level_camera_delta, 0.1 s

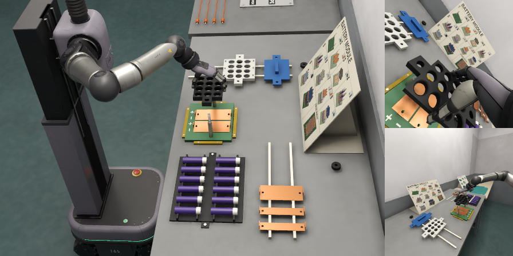R -45 1109 1441, 0 100 0, 100 0 -10, 81, tips 12 -15 101, 18 94 102, 4 91 105, -10 92 101. Base. Camera 1263, -6 67 74, 100 9 0

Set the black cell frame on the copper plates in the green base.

R501517485500500500499t498515503i499487504m500493501r500497501 B500500500
